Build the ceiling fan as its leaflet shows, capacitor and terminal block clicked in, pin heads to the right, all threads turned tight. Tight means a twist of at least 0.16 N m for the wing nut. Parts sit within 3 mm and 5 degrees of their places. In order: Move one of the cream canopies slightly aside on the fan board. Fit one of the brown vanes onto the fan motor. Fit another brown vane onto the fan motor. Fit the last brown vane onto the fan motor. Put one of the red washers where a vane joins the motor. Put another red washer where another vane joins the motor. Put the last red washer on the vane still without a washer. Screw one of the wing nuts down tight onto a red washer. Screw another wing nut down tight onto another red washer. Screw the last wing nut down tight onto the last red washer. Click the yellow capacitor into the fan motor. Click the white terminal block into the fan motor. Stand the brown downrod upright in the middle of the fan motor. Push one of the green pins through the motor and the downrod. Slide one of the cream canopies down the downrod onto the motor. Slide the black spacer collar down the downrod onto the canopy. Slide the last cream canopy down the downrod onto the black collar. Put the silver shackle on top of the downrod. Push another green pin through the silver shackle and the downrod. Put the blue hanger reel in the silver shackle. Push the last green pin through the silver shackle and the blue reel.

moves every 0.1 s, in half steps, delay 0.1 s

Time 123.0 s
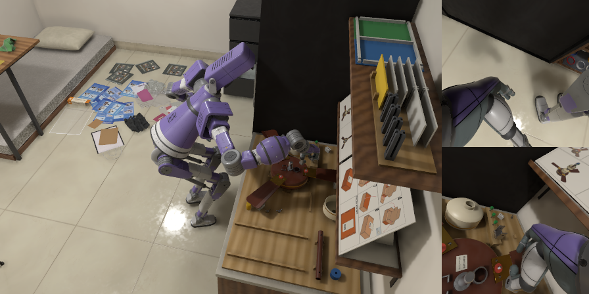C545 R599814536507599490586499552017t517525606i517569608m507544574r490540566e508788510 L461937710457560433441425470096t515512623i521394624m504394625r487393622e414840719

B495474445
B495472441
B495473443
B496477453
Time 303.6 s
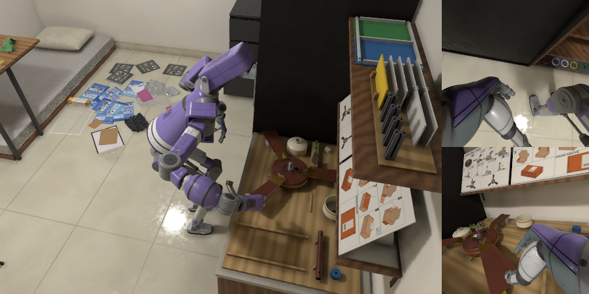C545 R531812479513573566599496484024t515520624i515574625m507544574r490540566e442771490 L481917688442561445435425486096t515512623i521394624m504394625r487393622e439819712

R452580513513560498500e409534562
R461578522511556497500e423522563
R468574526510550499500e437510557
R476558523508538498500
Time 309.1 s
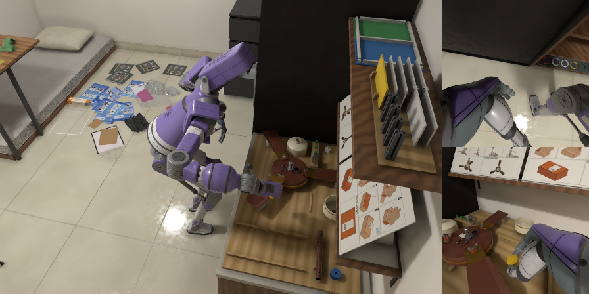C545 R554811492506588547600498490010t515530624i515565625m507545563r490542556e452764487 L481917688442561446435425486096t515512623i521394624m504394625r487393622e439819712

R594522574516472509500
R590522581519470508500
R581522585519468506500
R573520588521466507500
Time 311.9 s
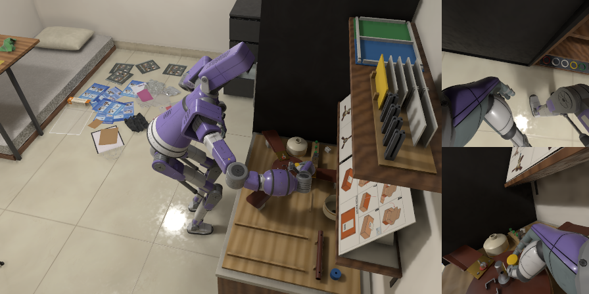C545 R588823538465565568586493551010t515531624i516565625m507545563r489543556e512790494 L481917688442561445435425486096t515512623i521394624m504394625r487393622e439819712

R507506504493500512500
R504502502496500507500
R502500501
hold
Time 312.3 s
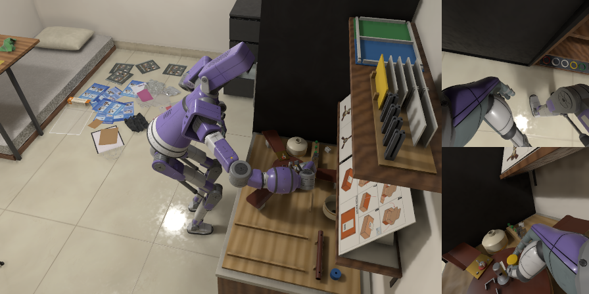C545 R589824538460565564586502551010t516531624i515565625m507545563r489543556e515789496 L481917688442561445435425486096t515512623i521394624m504394625r487393622e439819712

hold
hold
R500500500t502515496i502484495
R500506500t503523492i504476491
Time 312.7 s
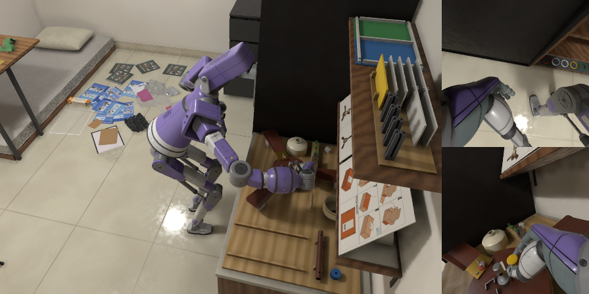C545 R589824538460565564586502551010t516531624i515565625m507545563r489543556e515789496 L481917688442561445435425486096t515512623i521394624m504394625r487393622e439819712

R500512500t503524491i504475490
R500514500t502525491i504475490
R500518500
R498522499
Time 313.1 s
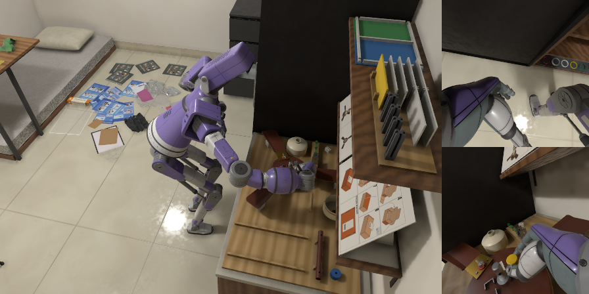C545 R589825539461565565586501551009t518530624i515563624m507545563r489543556e515789496 L481917688442561445435425486096t515512623i521394624m504394625r487393622e439819712

R498524499
R498524499
R498526499
R496526500
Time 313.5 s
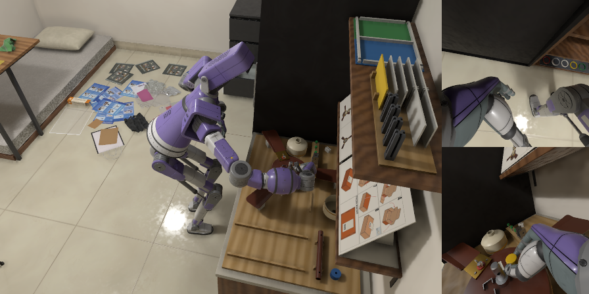C545 R590825538461565565586500551009t521530624i515563624m507545563r489543556e516790496 L481917688442561445435425486096t515512623i521394624m504394625r487393622e439819712

hold
R496524500
hold
hold
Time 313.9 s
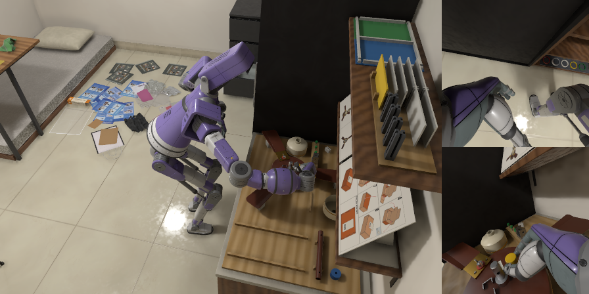C545 R590826538461565565586500551009t522530624i516563624m507545563r489543556e516790496 L481917688442561445435425486096t515512623i521394624m504394625r487393622e439819712

R496526500t497531487i505472488
R496530500t497532486i505471487
R496532500
R497532501
R496532503
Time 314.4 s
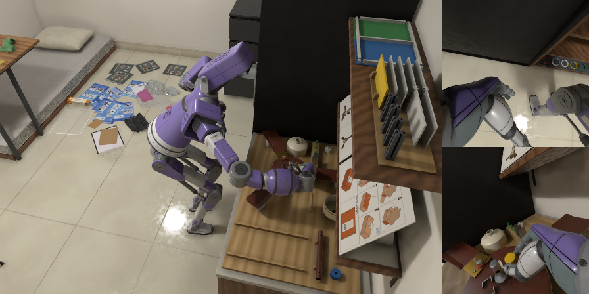C545 R590826538462565566586500551009t523530624i517563624m507545563r489543556e516790496 L481917688442561445435425486096t515512623i521394624m504394625r487393622e439819712

R496534503
hold
R496534503
hold
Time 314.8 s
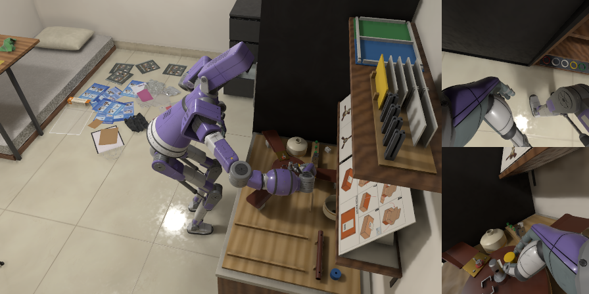C545 R590827538462565566586500551009t524530624i518563624m507545563r489543556e516791497 L481917688442561445435425486096t515512623i521394624m504394625r487393622e439819712

hold
hold
R501506503497500501500
R498510504496500503500
R497508505
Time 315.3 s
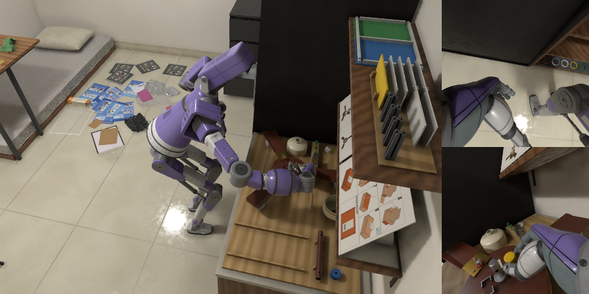C545 R590827538461565566586500551009t524530624i517563624m507545563r489543556e516791497 L481917688442561445435425486096t515512623i521394624m504394625r487393622e439819712

R498500504496498503500
R498500504
hold
Rt499532486
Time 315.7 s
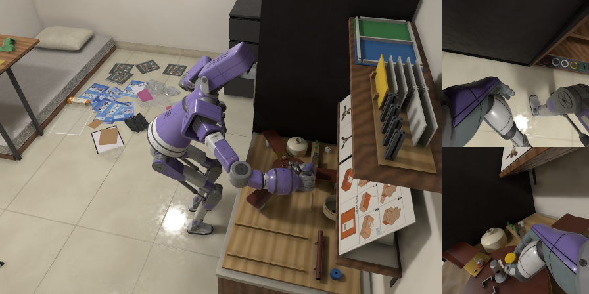C545 R589826538460565564586501551009t522530624i516563624m507545563r489543556e516790496 L481917688442561445435425486096t515512623i521394624m504394625r487393622e439819712

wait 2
Rt499517495i502484495
Rt499500500i500499500
Rt500499500i500501500
Rt500499500i500501500
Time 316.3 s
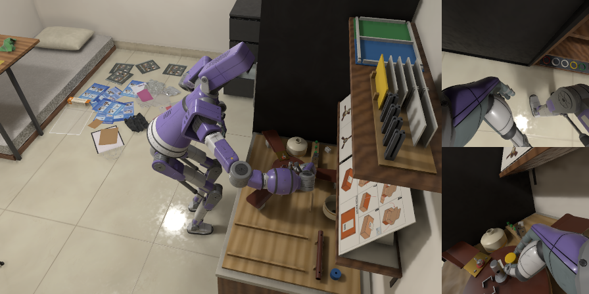C545 R589826538461566564586502551010t521529624i516564625m507545563r489543556e516790496 L481917688442561446435425486096t515512623i521394624m504394625r487393622e439819712

Rt500499500i500502500
Rt500498500i500502500
Rt497493500i500506500m500499504r500498504
Rt496494500m500499506r501497506
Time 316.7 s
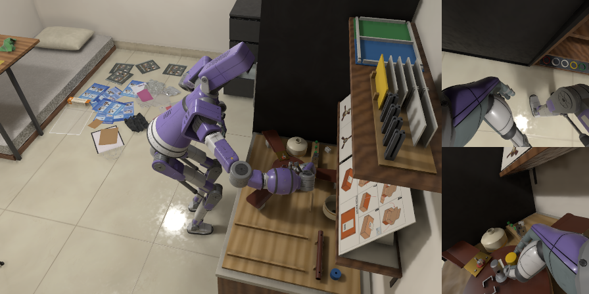C545 R589827539460566564586502551014t521527624i516567625m507545563r489543556e516790496 L481917688442561445435425486096t515512623i521394624m504394625r487393622e439819712

Rt495496500i499503500m499500506r501497507
Rm499500506r500499506
Rm500500505r500500504
Rt499501500m500499504r500500503
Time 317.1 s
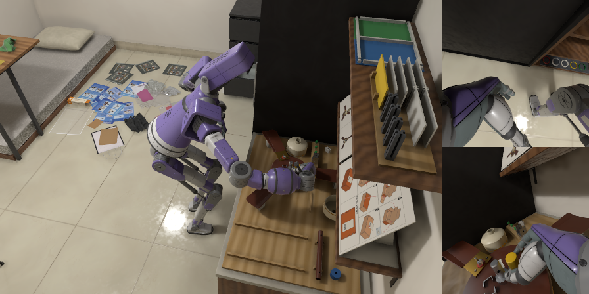C545 R589827539460566564586502551021t516522624i515571625m506544570r490540564e516790496 L481917688442561445435425486096t515512623i521394624m504394625r487393622e439819712

Rt499501500m500500502
Rm500500502
hold
R502490496
R506474489
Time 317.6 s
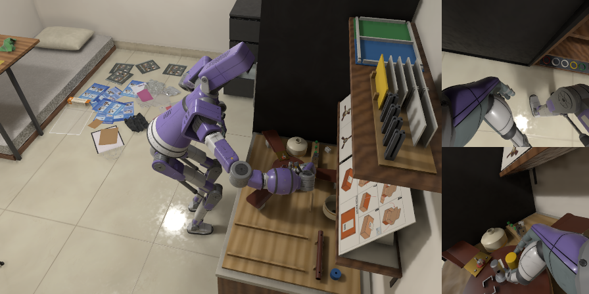C545 R589826538460565564586502551020t515522624i515571625m506543574r490540566e516790496 L481917688442561445435425486096t515512623i521394624m504394625r487393622e439819712

R502452488496504495500
R490432490486508488500
R476424494480510482500
R469430499479512480500
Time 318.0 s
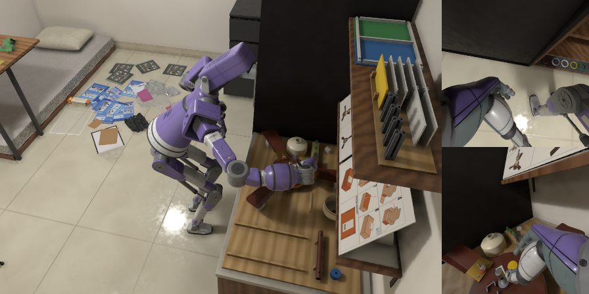C545 R589815536467572561588500548020t515522624i515571625m506543574r490540566e512786494 L481917688442561445435425486096t515512623i521394624m504394625r487393622e439819712

R469436503477512479500
R469442503477512480500
R469446503477512480500
R469450503477512480500
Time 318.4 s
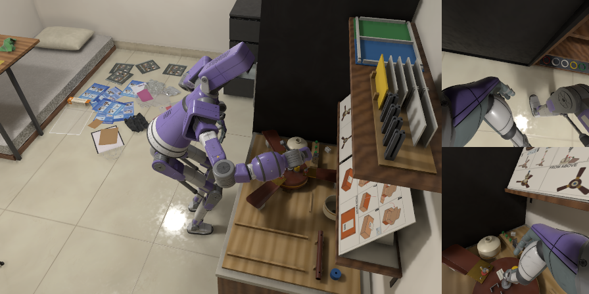C545 R582802536484585550591494540020t515522624i515571625m506543574r490540566e499778487 L481917688442561445435425486096t515512623i521394624m504394625r487393622e439819712

R470454504477510483500
R472458505479510484500
R472462505478510486500
R470462504476510485500
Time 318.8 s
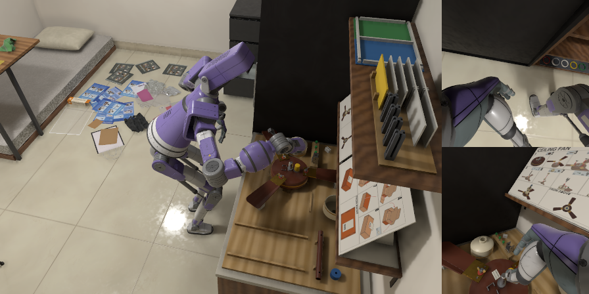C545 R577793536500594535593487534020t515522624i515571625m506543574r490540566e490774484 L481917688442561445435425486096t515512623i521394624m504394625r487393622e439819712

R470462504475512484500
R468464505473512483500
R469468506475510484500
R475474505478510486500
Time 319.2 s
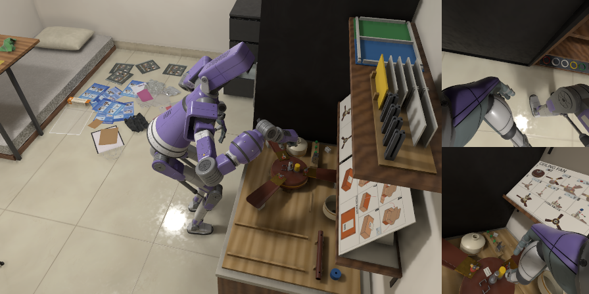C545 R570785536514598516594482529020t515522624i515571625m506543574r490540566e484771483 L481917688442561445435425486096t515512623i521394624m504394625r487393622e439819712

R485484503486506492500
R493492501
hold
hold
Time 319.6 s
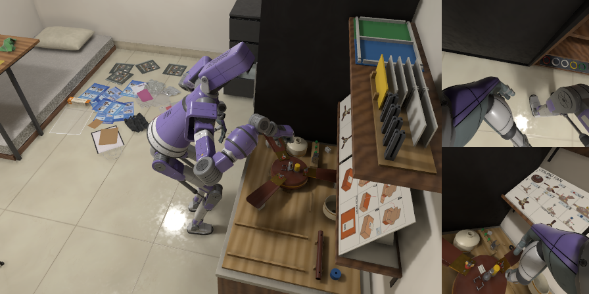C545 R568782536520598507594479527020t515522624i515571625m506543574r490540566e482770483 L481917688442561445435425486096t515512623i521394624m504394625r487393622e439819712

R500502500500500500500
hold
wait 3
B500498499
B500496499
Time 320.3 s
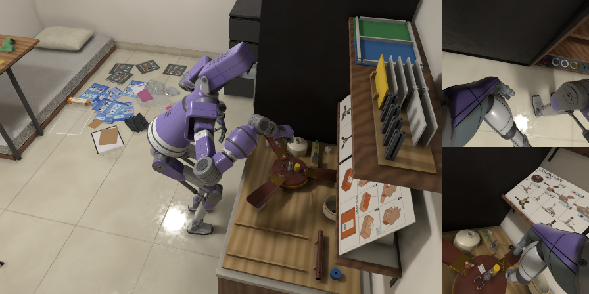C545 R568782536520598507594479527020t515522624i515571625m506543574r490540566e482770483 L481917688442561445435425486096t515512623i521394624m504394625r487393622e439819712

B500492498
B500489496
B499486495
B499483494
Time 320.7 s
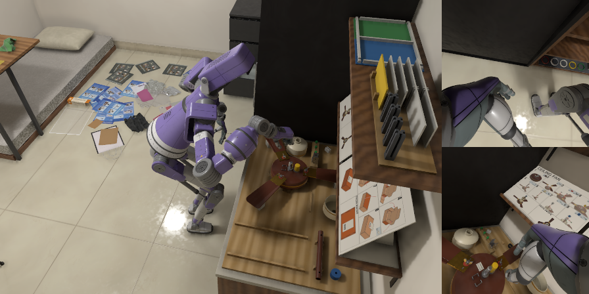C545 R567782533520598506594479527020t515522624i515571625m506543574r490540566e481770480 L482917684442560446435425486096t515512623i521394624m504394625r487393622e439819709

B500480494
B500477493
B499475492
B499472490
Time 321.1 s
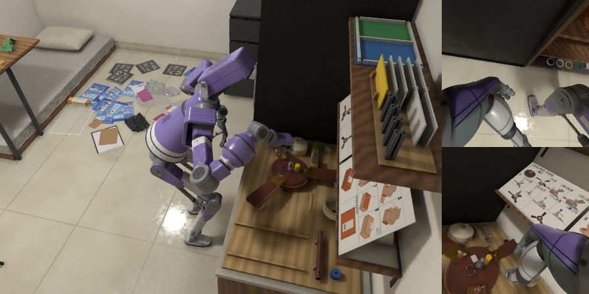C545 R566782522520598506595479525020t515522624i515571625m506543574r490540566e479770471 L483917675441560447435425488096t515512623i521394624m504394625r487393622e441819701

B499470490
B499468490
R501500498 B499467489
B499465488
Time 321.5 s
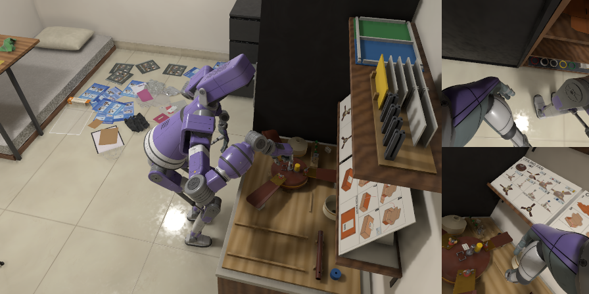C545 R563782506520598506595479522020t515522624i515571625m506543574r490540566e474770458 L485917662439561449435425489096t515512623i521394624m504394625r487393622e444819689

B499463488
B499461488
B499461487
B499461487
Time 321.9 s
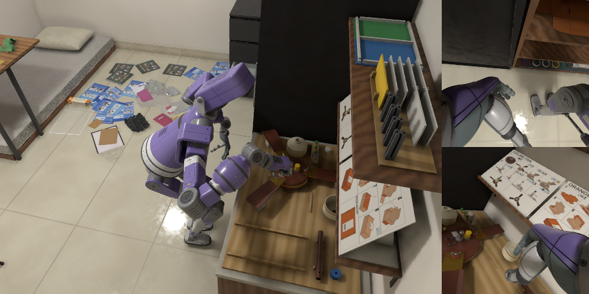C545 R559782486520598505596479518020t515522624i515571625m506543574r490540566e469770441 L487917644437560451434425492096t515512623i521394624m504394625r487393622e447819673

B498460487
B498461487
B499461487
B499461487
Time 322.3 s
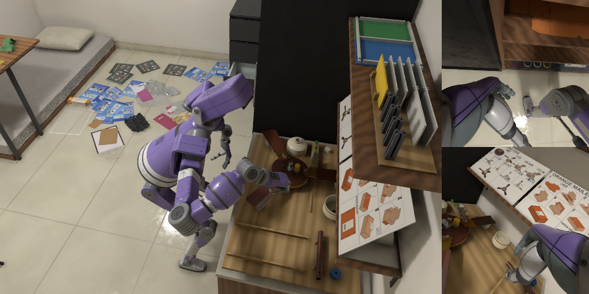C545 R554782465521598504597479515020t515522624i515571625m506543574r490540566e462770423 L488917626435561454434425494096t515512623i521394624m504394625r487393622e449819656

B499461487
B499463488
B499465489
B499466489
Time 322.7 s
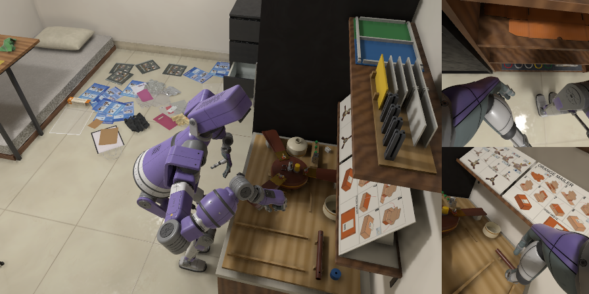C545 R548782444521598503597479511020t515522624i515571625m506543574r490540566e455770407 L488917608434561456434425497096t515512623i521394624m504394625r487393622e451819640

B499467489
B499469489
B499471490
B499474492
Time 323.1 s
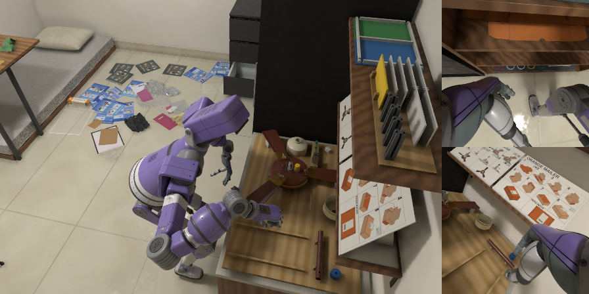C545 R542782427521598503597479508020t515522624i515571625m506543574r490540566e448770392 L488917592432561458434425499096t515512623i521394624m504394625r487393622e451819625

B499476492
B499479493
B500483494
B500485495
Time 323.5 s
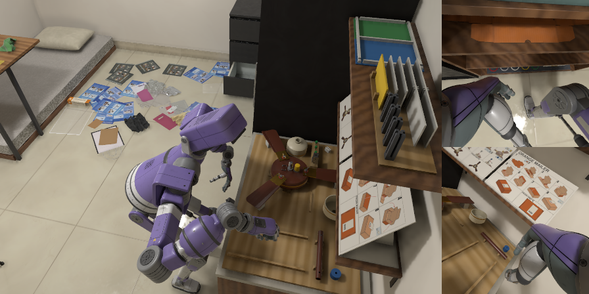C545 R538782414521598502598479505020t515522624i515571625m506543574r490540566e442770382 L488917581431561460434425501096t515512623i521394624m504394625r487393622e452819615

B500488496
B500491497
B500495498
hold
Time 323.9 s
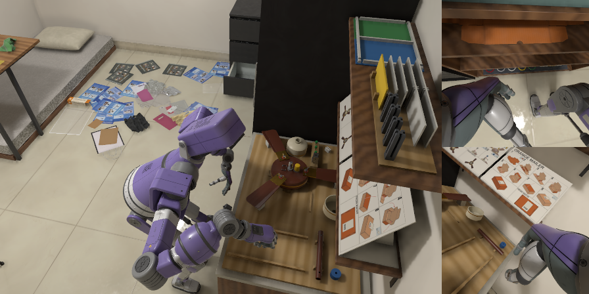C545 R535782408521598502598479504020t515522624i515571625m506543574r490540566e440770377 L487917575431561461434425502096t515512623i521394624m504394625r487393622e452819610

hold
hold
Li499500500m500505500r500501500
Li497500500m500529496r500518501
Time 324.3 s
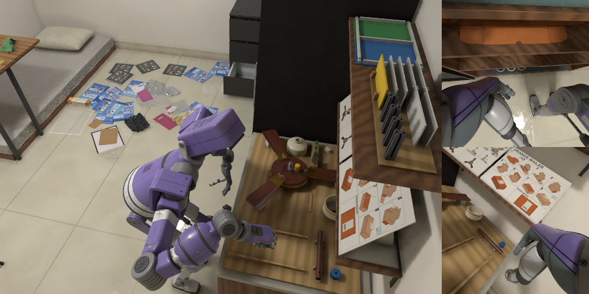C545 R535782408521598502598479504020t515522624i515571625m506543574r490540566e439770376 L488917575431561461434425502096t515512623i521394624m504394625r487393622e452819609

Li496500500m501553477r501548490
Li495500500m502552460r502562461
Lm502531456r502544449
Lm501511471r502517457
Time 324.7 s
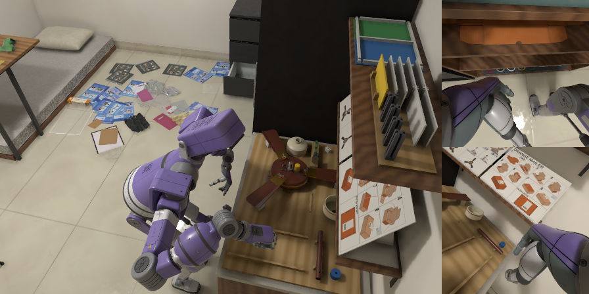C545 R535782408521598502598479504020t515522624i515571625m506543574r490540566e439770376 L488917575431561461434425502077t515512623i517395624m505446603r488443609e452819609

hold
hold
hold
hold
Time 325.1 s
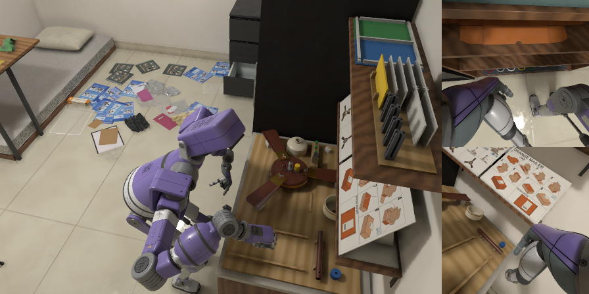C545 R535782408521598502598479504020t515522624i515571625m506543574r490540566e440770376 L488917575431561461434425502071t515512623i515395624m506457574r490460567e452819609

hold
L500476500499500497500t500498501i500508502
L502450501499502493500t500493502i500513502
L503422504500502488500t500489501i500516501
L504402505499502486500t500487501i500512500
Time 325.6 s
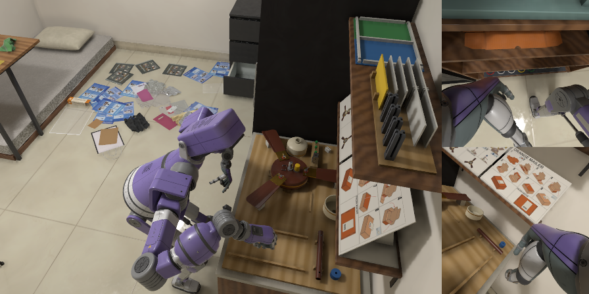C545 R535782408521598502598479504020t515522624i515571625m506543574r490540566e440770376 L488910575433563461431428502062t515508624i515405626m506457574r490460566e450815611

L507388504497504485500t500490500i500510500
L511382504498504483500i500512500e457424513
L516382504496504482500t500496498i500511500
L519382503496504482500t500492500i500504500
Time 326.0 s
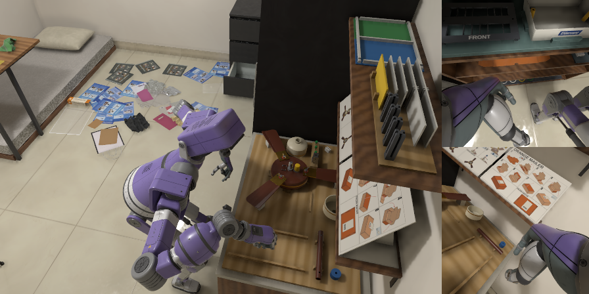C545 R535782408521598502598479504020t515522624i515571625m506543574r490540566e439770376 L490886576441571462422437504043t515496625i515420626m506457574r490460566e442798617

L521386503496504482500t500489500i500503500
L529384502494504481500t500489500i500502500
L536386501494504481500t500501500e460494478
L540388501494504481500t501487498i502518496m500500498r500500498e470512479
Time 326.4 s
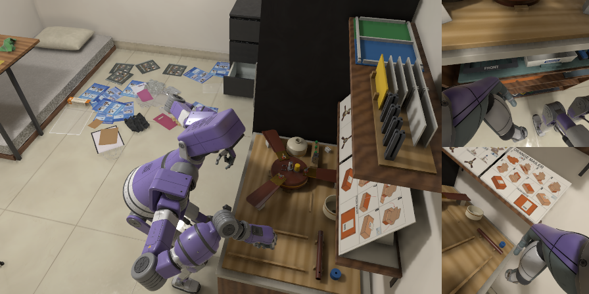C545 R535782408521598502598479504020t515522624i515571625m506543574r490540566e439770376 L496861577450578462414449508029t515485625i515424626m506457574r490460566e432786614

L544392499495504479500t500499500i500501500m500499500r500500499
L551394498494504478500t500496500
L559396496491504479500m500500501r500500501
L564404496491504479500
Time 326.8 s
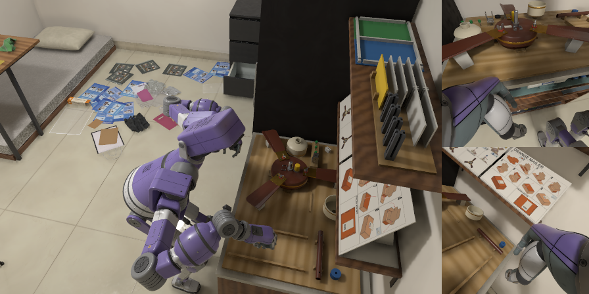C545 R535782408521598502598479504020t515522624i515571625m506543574r490540566e439770376 L506838577462584461408464512025t515482624i516427625m506456574r490460565e428788612

L559418496493504480500
L555432496493502483500
L553444495494502485500
L553452495493502487500
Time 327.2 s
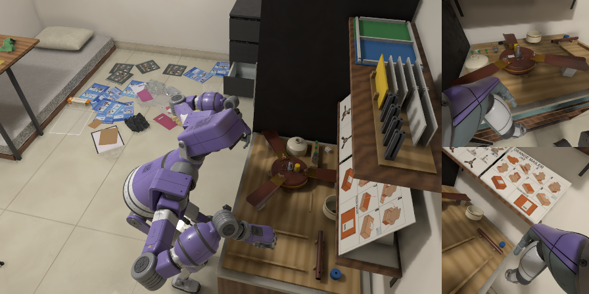C545 R535782408521598502598479504020t515522624i515571625m506543574r490540566e439770376 L519822576473587458404477516025t515481625i515426626m506457574r490460566e437789616

L565446494492502485500
L577438492492504482500
L585440489493504480500e571484525
L580452491492502482500
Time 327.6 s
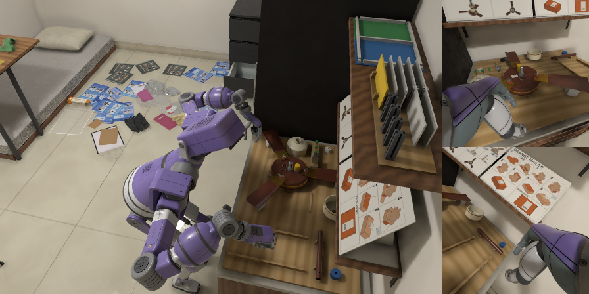C545 R535782408521598502598479504020t515522624i515571625m506543574r490540566e439770376 L535810574482587454402490520025t515481625i515426626m506457574r490460566e450789622

L562464490494502485500
L542476493496502491500
L522488498498500495500
hold
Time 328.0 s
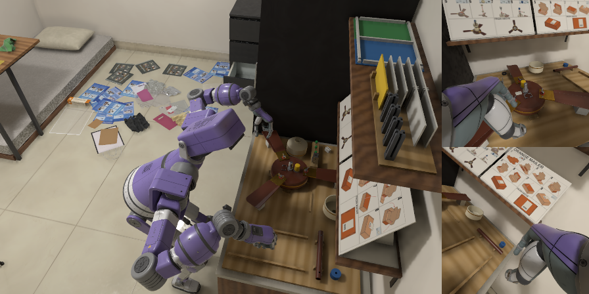C545 R535782408521598502598479504020t515522624i515571625m506543574r490540566e439770376 L547803573488587451402499522025t515481625i515426626m506457574r490460566e462786625

hold
hold
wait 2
L503502499498502499500
L506502497499502497500
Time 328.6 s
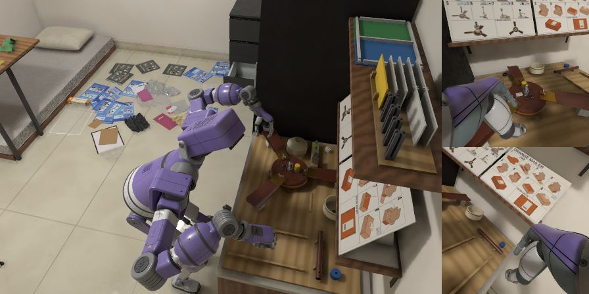C545 R535782408521598502598479504020t515522624i515571625m506543574r490540566e439770376 L547803573489587451402500521025t515481625i515426626m506457574r490460566e462786625

L511502497500502496500e510512499
L514502496501504494500e514520499
L516502495499504493500e517520498
L520504493500506491500e520522497
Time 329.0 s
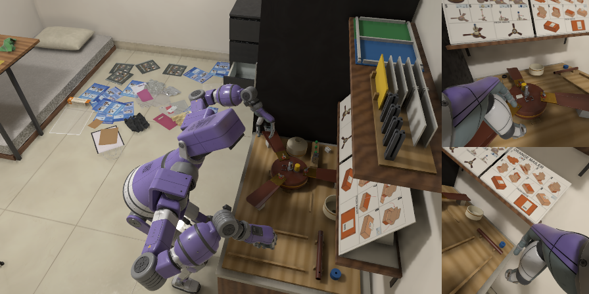C545 R535782408521598502598479504020t515522624i515571625m506543574r490540566e439770376 L549803572491587451403503523025t515481625i515426626m506457574r490460566e464788625

L524502490501506489500e523522496
L527502488502508488500e528526495
L530502487502508488500e530522496
L534500484503510486500e535522494
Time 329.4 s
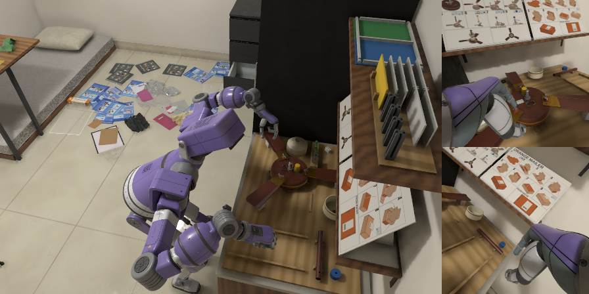C545 R535782408521598502598479504020t515522624i515571625m506543574r490540566e439770376 L554804570495588452405510528025t515481625i515426626m506457574r490460566e469793624

L535498482504510484500e539524491
L538496480505510482500e541520491
L538494480507510483500e541514492
L541490479510512482500e546510491
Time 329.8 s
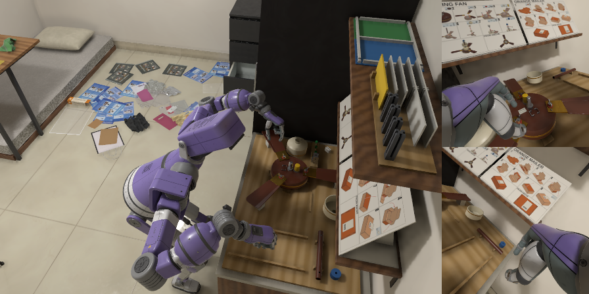C545 R535782408521598502598479504020t515522624i515571625m506543574r490540566e439770376 L562804566502589455409520536025t515481625i515426626m506457574r490460566e477797622

L539488478511512481500e547508489
L541486479511510479500e544502490
L541484479513510480500e544500490
L539480483516510479500e544494490
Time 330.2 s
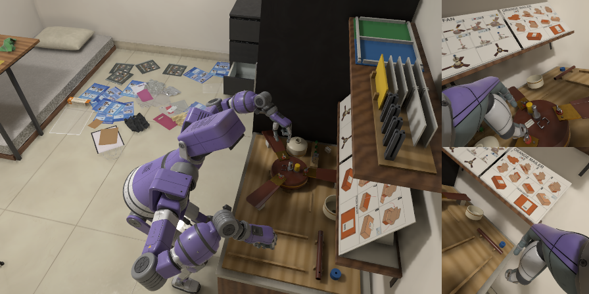C545 R535782408521598502598479504020t515522624i515571625m506543574r490540566e440770376 L572801562511592462416528545025t515481625i515426626m506457574r490460566e487798621

L540476485516508479500e541490491
L537476486518508480500e536486492
L538474489518508480500e533484493
L533474493517506482500e532484492
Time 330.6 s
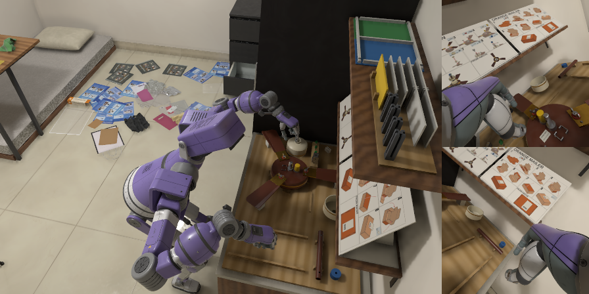C545 R535782408521598502598479504020t515522624i515571625m506543574r490540566e440770376 L581797559522594473424534555025t515481625i515426626m506457574r490460566e497796619

L531472497517504482500e530486491
L530472498517502482500e523482495
L527474501516502484500e517478498
L523476503515502485500e515480497
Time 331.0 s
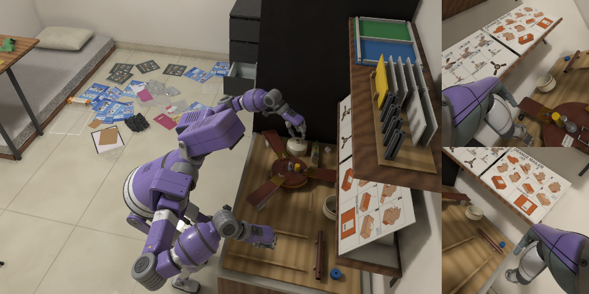C545 R535782408521598502598479504020t515522624i515571625m506543574r490540566e440770376 L588791559534593485430536562025t515481625i515426626m506457574r490460566e503792617

L520476504514502487500e513482498
L518480505513500489500e510484499
L515482506510500490500e507486499
L512484507509500491500e504488500
